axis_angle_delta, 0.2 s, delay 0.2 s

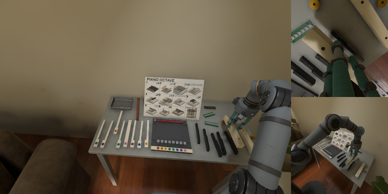R 559 -325 120, 1 -1 -100, 1 -100 1, 42. Base. Camera 23 176 799, 74 6 -67, 8 -100 0

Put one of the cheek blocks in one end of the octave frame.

position: 0.2 10.2 0.0; rotation: 0.64 0.71 -0.29 0.5; gripper: 3.3
base: 0.0 0.0 0.0
